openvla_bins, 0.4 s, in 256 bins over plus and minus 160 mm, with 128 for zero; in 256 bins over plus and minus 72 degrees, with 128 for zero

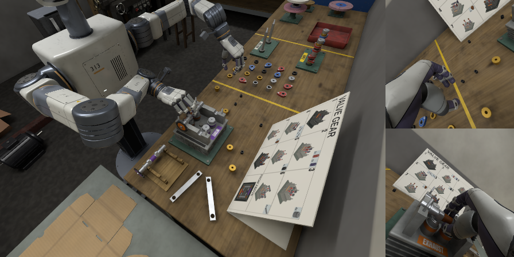R -4 -59 705, 58 73 37, 59 -6 -81, 15, tips 15 32 125, 24 62 126, 6 62 126, -10 40 66, -21 39 60. L 173 -268 834, 6 59 80, -80 -45 39, 33, tips 15 -23 125, 24 -71 126, 6 -70 125, -10 -40 66, -22 -39 60. Camera 657, -6 -59 -80

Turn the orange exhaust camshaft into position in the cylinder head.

128 128 128 128 128 128 0 130 138 124 127 124 126 127 120 125 128 128 126 128 128 126 128 128 128 128 128 128 88 128 128 128 128 128 128 128 128 128 128 128 128 128 128 128
